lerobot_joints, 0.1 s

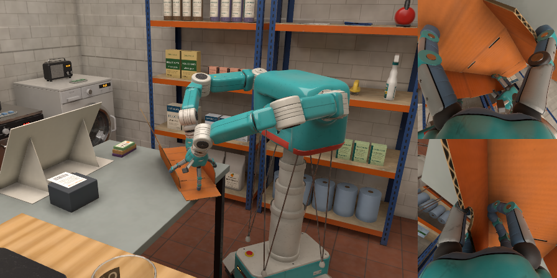R joints 91 25 -91 72 108 -78 112, 463 -48 812, -22 2 -98, 62 -77 -15, 6, tips 0 -10 120, 8 0 119, 0 9 119, -11 0 120. L joints 92 45 -101 75 -39 49 20, 548 107 856, -3 -57 -82, 100 -7 1, 126, tips 0 88 114, 88 0 113, 0 -88 113, -87 0 114. Torso joints 376. Base. Camera 976 1266 1424, -37 -87 -34, -92 39 2
{"right_j1.pos": 90.7, "right_j2.pos": 24.7, "right_j3.pos": -90.6, "right_j4.pos": 72.0, "right_j5.pos": 107.8, "right_j6.pos": -78.1, "right_j7.pos": 111.6, "right_grip.pos": 5, "right_thumb_x.pos": 0.0, "right_thumb_y.pos": -10.5, "right_thumb_z.pos": 119.7, "right_index_x.pos": 8.5, "right_index_y.pos": 0.0, "right_index_z.pos": 119.1, "right_middle_x.pos": 0.0, "right_middle_y.pos": 8.8, "right_middle_z.pos": 119.2, "right_ring_x.pos": -10.6, "right_ring_y.pos": 0.0, "right_ring_z.pos": 120.0, "left_j1.pos": 91.9, "left_j2.pos": 45.5, "left_j3.pos": -100.7, "left_j4.pos": 74.6, "left_j5.pos": -39.4, "left_j6.pos": 48.7, "left_j7.pos": 19.6, "left_grip.pos": 100, "left_thumb_x.pos": 0.0, "left_thumb_y.pos": 87.7, "left_thumb_z.pos": 113.8, "left_index_x.pos": 87.9, "left_index_y.pos": 0.0, "left_index_z.pos": 113.4, "left_middle_x.pos": 0.0, "left_middle_y.pos": -87.8, "left_middle_z.pos": 113.2, "left_ring_x.pos": -87.4, "left_ring_y.pos": 0.0, "left_ring_z.pos": 113.6, "t1.pos": 375.7, "forward.pos": 0.0, "left.pos": 0.0, "turn_left.pos": 0.0}

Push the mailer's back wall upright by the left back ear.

{"right_j1.pos": 89.8, "right_j2.pos": 23.6, "right_j3.pos": -90.9, "right_j4.pos": 70.5, "right_j5.pos": 107.6, "right_j6.pos": -77.7, "right_j7.pos": 110.8, "right_grip.pos": 3, "right_thumb_x.pos": 0.0, "right_thumb_y.pos": -2.7, "right_thumb_z.pos": 115.4, "right_index_x.pos": 10.6, "right_index_y.pos": 0.0, "right_index_z.pos": 120.8, "right_middle_x.pos": 0.0, "right_middle_y.pos": 13.0, "right_middle_z.pos": 123.8, "right_ring_x.pos": -3.7, "right_ring_y.pos": 0.0, "right_ring_z.pos": 116.5, "left_j1.pos": 91.3, "left_j2.pos": 44.9, "left_j3.pos": -100.5, "left_j4.pos": 73.7, "left_j5.pos": -39.3, "left_j6.pos": 49.0, "left_j7.pos": 19.0, "left_grip.pos": 100, "left_thumb_x.pos": 0.0, "left_thumb_y.pos": 85.4, "left_thumb_z.pos": 114.2, "left_index_x.pos": 88.0, "left_index_y.pos": 0.0, "left_index_z.pos": 113.7, "left_middle_x.pos": 0.0, "left_middle_y.pos": -87.9, "left_middle_z.pos": 113.9, "left_ring_x.pos": -87.9, "left_ring_y.pos": 0.0, "left_ring_z.pos": 114.0, "t1.pos": 375.1, "forward.pos": 0.0, "left.pos": 0.0, "turn_left.pos": 0.0}
